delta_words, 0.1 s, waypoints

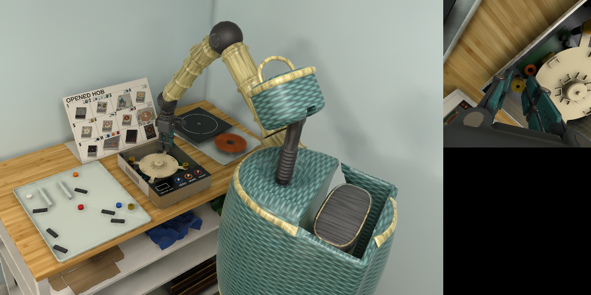R -140 1160 1666, 1 100 0, -31 0 -95, 30. Base. Camera 1233, 6 57 82, 100 -10 0

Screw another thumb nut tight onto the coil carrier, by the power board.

R right 0 ccw 25 B500500500
